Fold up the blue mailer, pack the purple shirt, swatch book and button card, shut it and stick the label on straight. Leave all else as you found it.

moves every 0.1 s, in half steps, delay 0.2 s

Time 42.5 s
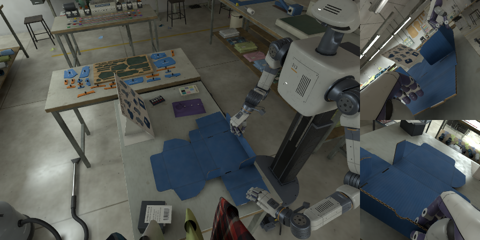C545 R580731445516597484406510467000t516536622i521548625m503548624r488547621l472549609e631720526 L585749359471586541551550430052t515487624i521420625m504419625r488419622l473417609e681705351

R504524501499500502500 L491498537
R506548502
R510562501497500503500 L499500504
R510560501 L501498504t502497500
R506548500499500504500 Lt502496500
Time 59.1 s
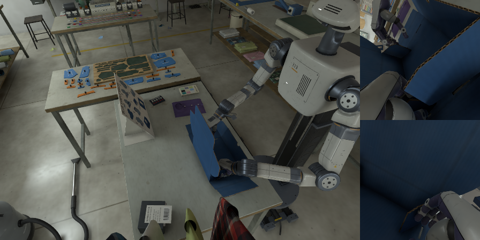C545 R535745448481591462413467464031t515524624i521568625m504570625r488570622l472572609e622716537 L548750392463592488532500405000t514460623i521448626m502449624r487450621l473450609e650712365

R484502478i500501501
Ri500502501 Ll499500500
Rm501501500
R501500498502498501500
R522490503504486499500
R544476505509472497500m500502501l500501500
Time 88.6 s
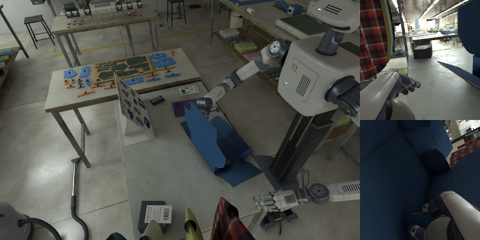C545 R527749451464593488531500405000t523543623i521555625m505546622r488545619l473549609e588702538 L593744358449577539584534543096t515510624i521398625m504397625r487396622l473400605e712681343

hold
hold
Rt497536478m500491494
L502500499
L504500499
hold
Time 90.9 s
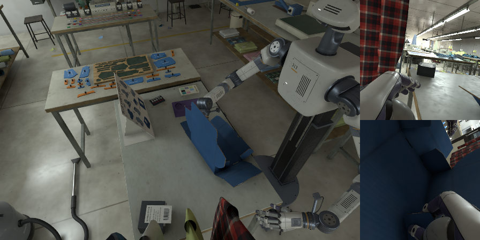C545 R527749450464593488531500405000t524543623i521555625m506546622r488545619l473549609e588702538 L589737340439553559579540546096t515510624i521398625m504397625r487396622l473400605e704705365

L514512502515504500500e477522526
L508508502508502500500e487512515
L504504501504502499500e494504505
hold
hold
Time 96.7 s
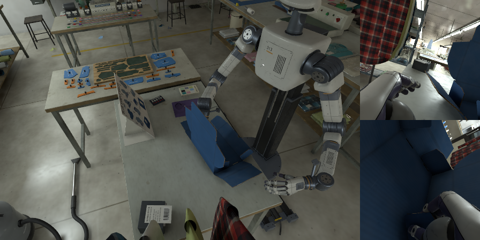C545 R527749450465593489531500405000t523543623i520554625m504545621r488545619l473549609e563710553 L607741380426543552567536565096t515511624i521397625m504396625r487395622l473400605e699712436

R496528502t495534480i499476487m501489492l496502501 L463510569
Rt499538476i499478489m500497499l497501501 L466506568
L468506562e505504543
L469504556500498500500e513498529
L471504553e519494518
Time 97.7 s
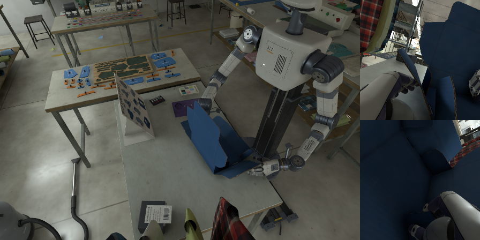C545 R527750450464592488531500405000t524544623i520555625m504545621r488545619l476548609e564710553 L590747410426543552566536565096t515512623i521394624m504394625r487393622l473399604e699715452

L484502523i500502501e505498503
L491502511e505498499
hold
L495504501i501504502
hold
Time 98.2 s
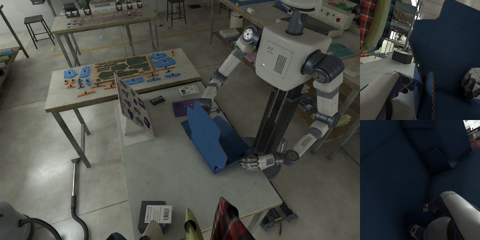C545 R527750450464592488531500405000t524544623i520555625m504545621r488545619l476548609e563710553 L587747417425542551566536566096t515512623i520392623m504394625r487393622l473399604e700714454

R499524502503500495500 L497504498i502505502
R497518501504500493500 L500504493i502506502
R496512500505500491500 L500504488
R496508500506500490500 L500504488i501506502
R496502500506500490500l496502500 L501502491
R496498500503500490500
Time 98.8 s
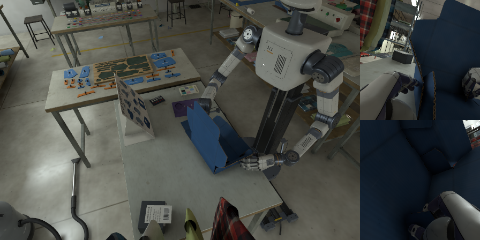C545 R527750450465593489531500405000t524544623i520555625m504545621r488545619l477548609e563710553 L587747416425542551566536566096t515512623i521394624m504394625r487393622l473399604e700714453

R496498500502500492500 L496498502i500502500
Rm501495497l497500500 L494494510i500501500
R498502499 L491488511
L490482506i501499500
L490478501
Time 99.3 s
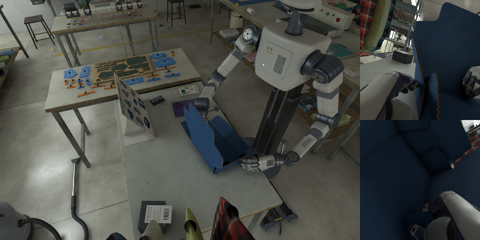C545 R527748450471595492531502405000t524544623i520555625m503546622r488545619l475550608e561708551 L587747416426543552566536566096t515512623i521398625m504394625r487393622l473399604e701714453

L489478498t501500500i501500500
Rt498536477i499476488m502495497l499500500 L492482498i501502500
hold
Li501502500
Li501502501
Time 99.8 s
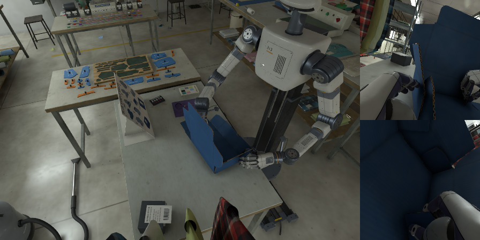C545 R526748450471595492531501405000t524544623i520555625m503546622r488545619l475549608e561708551 L585742416426543552566536566096t515512623i521398625m504394625r487393622l473398604e702713451

Li501503501
Li501504502
Rm500493496l499501501 Lt500499500i501505502
Lt500500499i501504501
Lt500501499
L497500501t500502499i501500500
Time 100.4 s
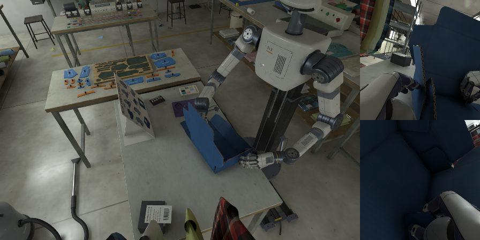C545 R526748450471595492531501405000t524544623i520555625m504546622r488545619l476549608e561708551 L585742416426543552566536566096t515512622i521402626m504394625r487393622l473398604e702713451

Lt500502499i500498499
Rm502495497l500500499
Li500497499
Lt501500500i501499500
Rm500493496l499503501 Lt501501500
hold
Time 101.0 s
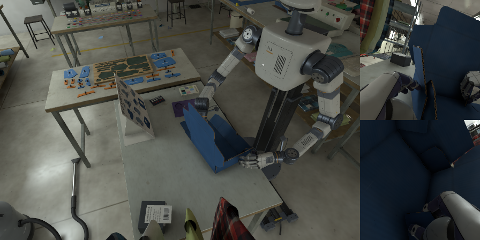C545 R526748450471595492531501405000t524544623i520555625m505546622r488545619l476549608e561708551 L585742416426543552566536566096t514516620i521403626m504394625r487393622l473398603e702713451

hold
R501506498 Lt501500500
R500512500
R500520500 Li500499500
R500528500
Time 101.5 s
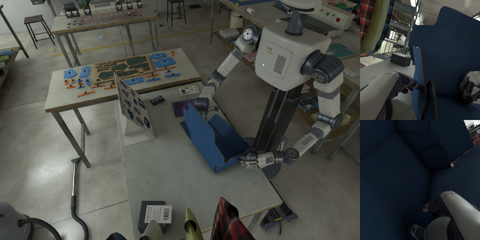C545 R526748450471595492531501405000t524544623i520555625m503546622r488546619l476550608e561708551 L585742416426543552566536566096t515517620i521403626m504394625r487393622l473398603e702713451

R500532500 L496500500
R499532502t498536476i499477488m501496497l496502501 L489492498498498499500
L480482498498496499500t501499500
R497530501 L474476496498496499500i501500500
L470476496497498498500
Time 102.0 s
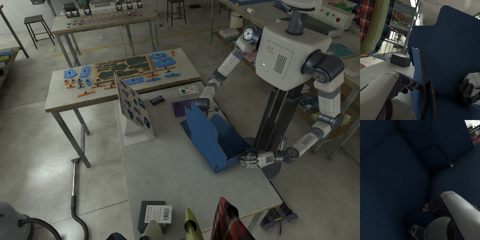C545 R527749450469595491531500405000t524544623i520555625m503545621r488545619l478550608e561709551 L585741416426543551566536566096t514517620i520402626m504394625r487393622l472397603e702713450

L466482494497498498500
L463486492495498497500t503499502
L461490491494498499500i503498500e487502467
L461494491492500498500t504499501e485502467
L472498492e488502481
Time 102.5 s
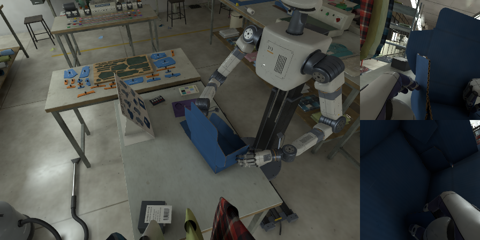C545 R527749450469595490531500405000t523544622i520555625m503545621r488546619l478550608e561709551 L579736414425546548565537566096t513518620i520402626m504394625r487393622l472397603e701713445

Lt505498501i501499499e492502493
L490502501
Li501498499
hold
Li501500501e492506514
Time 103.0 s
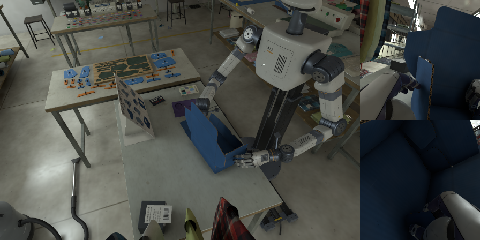C545 R527749450469595490531500405000t523545622i520555625m503545621r488546619l478550608e561709551 L576735413426548547566539565096t514519620i521401626m504394625r487393622l472397603e700713440

Li501501501e482514534
Lt504498501i500501500e473520554
Le464520560
Le463516557
Li501500500
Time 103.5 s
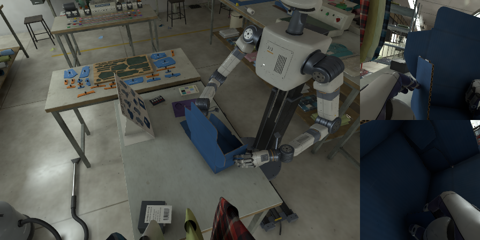C545 R527749450469595490531500405000t523545622i520555625m503545621r488546619l478550608e561709551 L576735413425548547565539565096t515518620i521400626m504394625r487393622l472397603e697715446

Li501501500
hold
Lt502497501i501503501
Li501505502
Lt501497501
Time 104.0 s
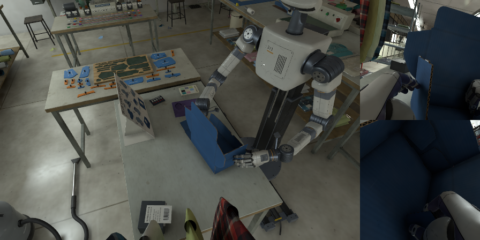C545 R527749450469595490531500405000t523545622i520555625m503545621r488546619l478550608e561709551 L576735413425548547565539565096t516519620i521400625m504394625r487393622l472397603e693717453

Lt502498501i501505501
Lt502497501
Lt502497501i501503501
L487500502490506497500i501503501e505498475
L478494501476512493500e511494443
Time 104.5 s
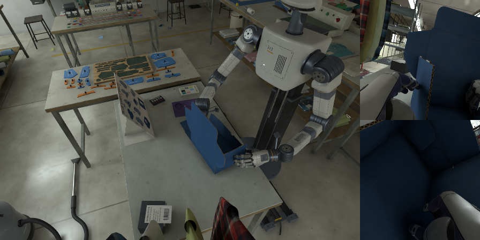C545 R527749450469595490531500405000t523545622i520555625m503545621r488546619l478550608e561709551 L576735413425548546565539565096t515518619i520401626m504394625r487393622l472397603e692717453

L474490505467518489500t502499501e510492433
L473492510463518487500i502502500e502492443
L476494516463516487500t502498501i503501500
L481500516463516485500i504501500
L483502518464514483500
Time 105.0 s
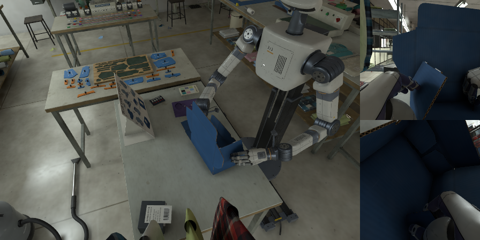C545 R527749450469595491531501405000t523545622i520555625m503545621r488546619l478550608e561709551 L573734413432560543573546551096t515518619i519402626m504394625r487393622l472397603e694716443

L484506516464510478500t500497501
L483508518466506475500i502504501
L484510516467504473500t500498501i502505501
L486512515469504470500
L487512513468502467500i501505502
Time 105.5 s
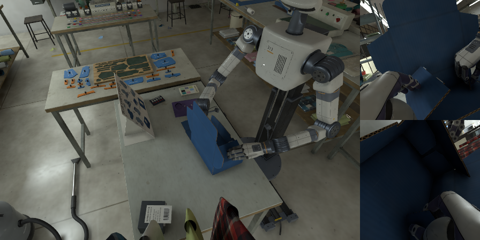C545 R527750450469595491531500405000t523545622i520556625m503545621r488546619l477550608e561709551 L571735416448581525584545529096t515518619i521401626m504394625r487393622l472397603e692716439

L491512511468500467500i501506502
L492512509470500468500i500504501e458514524
L498512503476510474500
L503510495485524482500t500498501i500501500
L508508486491534488500t500497502i500501500
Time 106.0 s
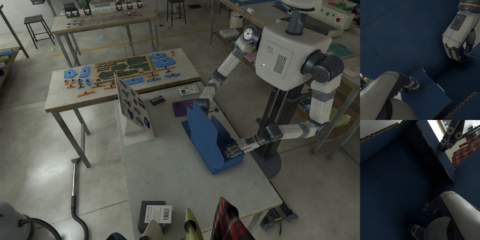C545 R527750450469595491531500405000t523545622i520556625m503545621r488546619l477550608e561709551 L570737418470595503594529519096t515517620i522404627m504394625r487393622l472397603e683719443

L509508485494538490500t500495503i500502500m501502500r500501500l499500500
L507506488494540490500
L504506489494538487500t500495502i499503501m501504500r500502500l500501500
L500506488495538485500i499499500m500505500r500502500
L496506488496538484500t500496501r500502500l500501500
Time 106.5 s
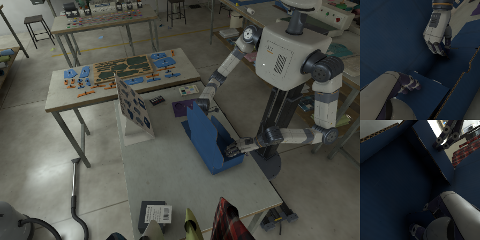C545 R527750450469595490531500405000t523545622i520556625m503545621r488546619l477550608e561709551 L572737417479598502597522489096t516512623i522402626m504393625r487394622l472398604e683715428

L494506487497538482500t500495502m500502501r500503500
L493504489497536482500t500491502i500502500m500503501l499498499
L496504491498526487500t499500500i500498499m501504501
L496504495500514493500m501505500
L498506496m501506500
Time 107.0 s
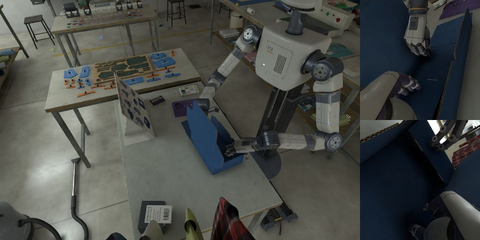C545 R527750450469595491531500405000t523545622i520556625m503545621r488546619l477550608e561709551 L573737415491600503591509460090t516503625i521403626m503395625r488398622l473402606e677709412

Lm501506501
Lt500501500m500506501
L496506495499502497500t500499500i500502500m500504501r500503500l499500500
L489508491499512497500t500491502i500506501m500505501
L480510486499524495500t501480503i500511502m500508501r500505500l500502501
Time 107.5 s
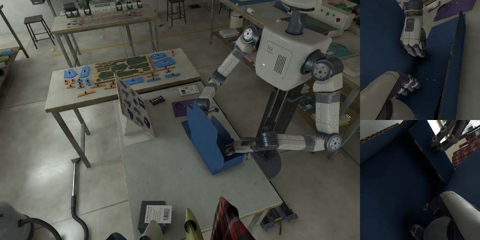C545 R527750450469595490531500405000t523545622i520556625m503545621r488546619l477550608e561709551 L573737414493600503590508457094t515507624i521399625m504397625r488398622l472401605e675708410

L475512483497530493500t501465501i500518502m500512501
L475512483497530493500t502466498i500518501m500511500r500505500l500502501
L475510483496530495500t502468493i500518499m499511500
L474510485498528496500t502474492i499515498m499510499r500504500l500503501
L473510486498526496500t501487496i499507499m500504500
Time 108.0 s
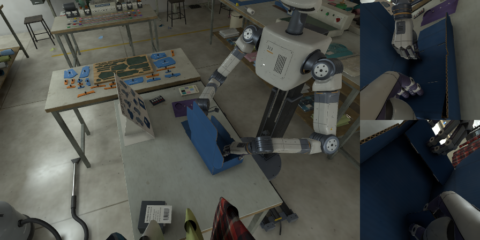C545 R527750450469595491531500405000t523545622i520556625m503545621r488546619l477550608e561709551 L569738412496600502579504439049t516476627i521418627m505408625r488405622l472405607e667706405

L475510492499526497500t501484494i499517496m500512499r500505500l500504502
L475510495499526497500t500495497i500508498m500507500
L477510496498524499500t499507499i500499499m500504500r500508500l500505501
L479512497498522499500t498517500i500488500m500495500r500504500
L482512499500520500500t498515500i500489500m500498500r500506500l500505500
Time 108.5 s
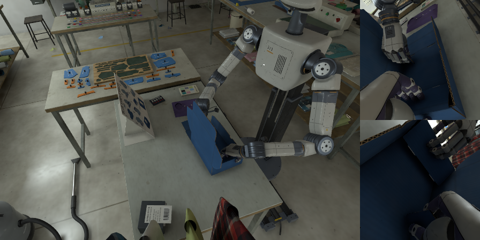C545 R526750450470595491531500405000t523545622i520556625m503545621r488546619l477551608e561709551 L566739409499600501563501422034t517474624i521429625m504421625r488411621l472410609e658703401

L487514499501518498500t499510500i500493500r500503500
L489512498500516500500t500499500i500502500m500505501r500505500l500505500
L491514499500516500500m499505501
L493514500500516500500t500494500i500505500m500499500r500505500l500505500
L493516500501516498500t500498500i500501500m500501500r500505500l500505500
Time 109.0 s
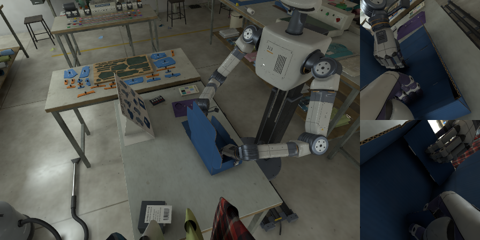C545 R526750450470595491531500405000t523545622i520556625m503545621r488546619l477551608e561709551 L563741410499600501550501413053t515487624i521419625m504419625r488419622l472417609e651701401

L493520500501514498500t500494500i500502500
L494528499499510497500i500502500r500501500
L496538495498506499500t500494499i500504500m500503500r500501500l500502500
L497540493498502499500t500494499i500504500m500504500l500503500
L499538495498500499500
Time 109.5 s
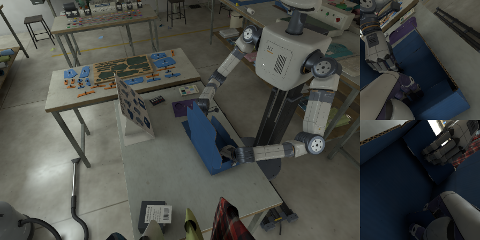C545 R526750450470595491531500405000t523545622i520556625m503545621r488546619l477551608e561709551 L562745410500600501540501408045t515482624i521422625m504421625r488424622l472423609e647700401

L500524493t500494500i500504500m500503500r500501500l500502500
L500514493t501493500i500505500m500503500l500502500
L499506490t501492499i500506500m500503500r500501500l500502500
L499506490t501491498i500507499m500505499r500501500l500503500
L499506490t501490498i500508499m500505499l500503500
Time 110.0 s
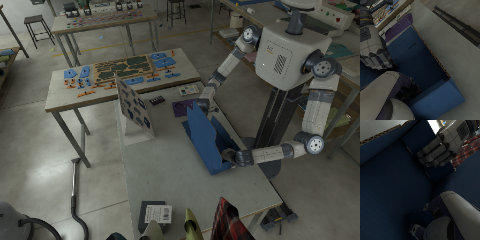C545 R526750450470595491531500405000t523545622i520556625m503545621r488546619l477551608e561709551 L562750409500600500539500408036t515477624i521426625m504425625r488425622l472426609e646701402

L499504490t500491498i500508498m500505499r500502500l500503500
L501502491t500491498i500508498m500505499l500503500
L501502491t501490498i500509498m500505499r500502500
L501504491t501490498i500510498r500502500l500502500
L501504491t501490498i499511498m500506499r500502500
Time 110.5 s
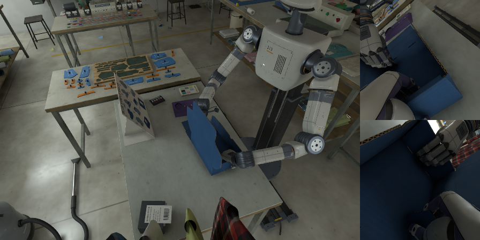C545 R526750450470595491531500405000t523545622i520556625m503545621r488546619l477551608e561709551 L563750408500600500539500408026t515470623i521430625m504429625r488427621l472431609e647701401

Lt501489497i499513497m500508498r500502500l500502500
L500504493t501488497i499514497r500502500
Lt502486496i500514497m501509498r500503499
Lt502485495i500515496l500501500
Lt502484495r500503499
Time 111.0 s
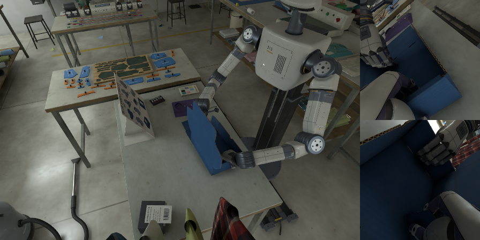C545 R526750450470595491531500405000t523545622i520556625m503545621r488546619l477551608e561709551 L563750407499600500539501408024t515469623i520430625m504430625r488429622l472433609e647701401

L500504493t502483494i499515495m500509497r500502500
Lt502482494i499516496
Lt502481493i500516495m500509497r500502500
hold
Lt503479492i500517495m500510497r500503499
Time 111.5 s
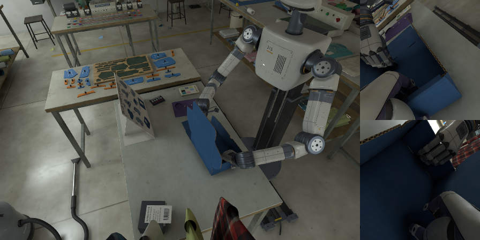C545 R526750450470595491531500405000t523545622i520556625m503545621r488546619l477551608e561709551 L563750407499600500539501408022t515468623i520431625m504431625r488430621l472434609e647701401

L500504493t503477492i499519495m500511497l500502500
hold
Lt503475491i499519494m501511497r500503500l500502500
Lt503474489i499520493m501511496l500503500
hold
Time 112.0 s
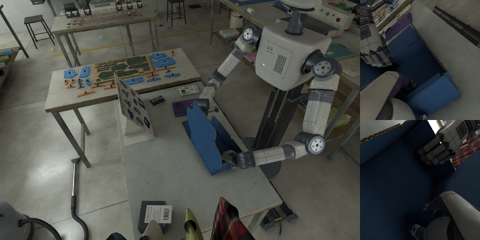C545 R526750450470595491531500405000t523545622i520556625m503545621r488546619l477551608e561709551 L563750407500600500539500408017t515466623i521435625m504434625r488433621l472435609e647701401

Lt503474488i499519493m500511496r500503500
Lt503473488i500519493r500503499l500502500
Lt504473487r500503499
L497496498504500500500t504473487i500515494m500506499r500503500l500502500
L501490491511500504500t504471486i499516493m500507498r500502500l500502500
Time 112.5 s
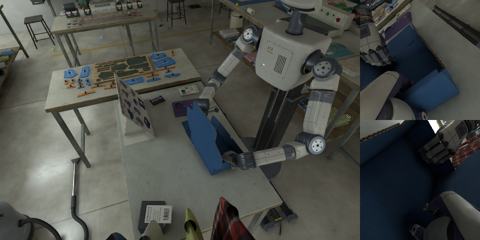C545 R526750450470595491531501405000t523545622i520556625m503545621r488546619l477551608e561709551 L564751406500600500539500408004t515461622i521442623m504441623r488437620l472438609e647701401

L503488483516500508500t504470485i498518492m500508497r500502500l500502500
L503492479520500510500t504470484i498521491m501511496r500503499l501503499
L504498477519500507500t504469483i498523490m501512495l501504499
L505500480518500506500
L502500485508498502500t505468482i501524489m500513494r501504499l502505499
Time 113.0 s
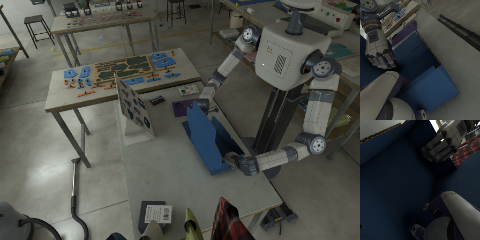C545 R527750450470595490531500405000t524546622i520557625m503546621r488546619l476552609e561709551 L564749404495599511538512408003t515459622i518441624m504440625r487439621l471438610e648700401

L501500491498498499500
L500500493485496494500
L499504495474496489500
L498508496466498487500
L498514496464498486500
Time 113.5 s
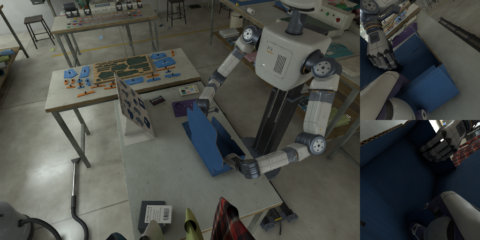C545 R527750449471595490531500405000t524547621i520558625m502548622r488546619l474552609e561709551 L565750403496599510538510408003t516459622i521441625m503441625r488440621l472439609e648700400

L499518497467498485500
L499524497470498487500
L499528495477498488500
Lt505463477i498521490m501510496l500501500
L501528491491498495500
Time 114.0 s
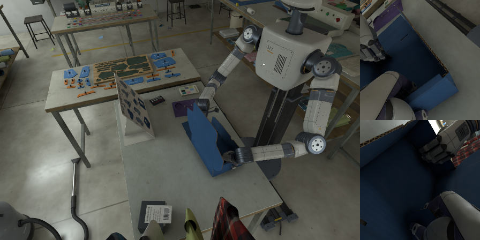C545 R527750450471595490531500405000t524547621i520558625m502548622r488546619l474552609e561709551 L564751404506599484538483409003t516461623i521443624m503442623r488441620l473443609e646699400

hold
Lt504462477i495519491r500502500l500501500
L506526490
hold
hold
